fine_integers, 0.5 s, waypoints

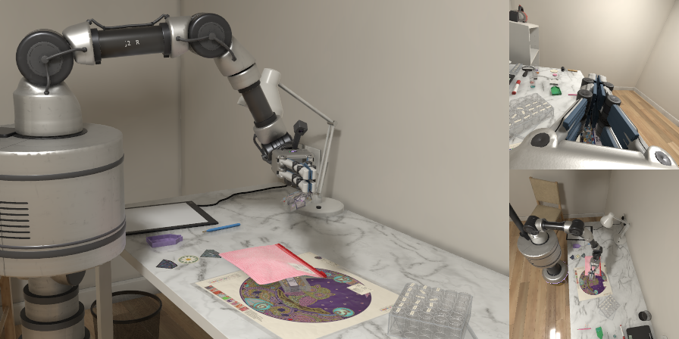R 59 -571 278, -91 -41 -3, -41 91 0, 2. Camera -1268 -759 631, 95 22 -24, 23 -97 2
5883,-57150,27782,3355,-15758,3325,157

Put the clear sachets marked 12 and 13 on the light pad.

7582,-56223,41271,3547,-16836,3133,475
